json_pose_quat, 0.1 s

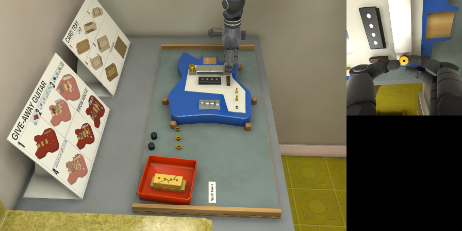R 742 -417 82, -1 0 -100, 15 -99 0, 13, tips 0 -20 159, 15 18 160, -15 12 160. Base. Camera 490 762 911, 29 -68 -67, -93 -35 -5
{"arm": {"position": [0.742, -0.417, 0.082], "rotation": [0.001, -0.997, -0.077, 0.004], "gripper": 0.013, "thumb": [0.000, -0.020, 0.159], "index": [0.015, 0.018, 0.160], "middle": [-0.015, 0.012, 0.160]}, "base": [0.000, 0.000, 0.000]}

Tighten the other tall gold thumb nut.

{"arm": {"position": [0.743, -0.416, 0.081], "rotation": [0.001, -0.998, -0.066, 0.004], "gripper": 0.011, "thumb": [0.000, -0.021, 0.159], "middle": [-0.015, 0.007, 0.160]}}
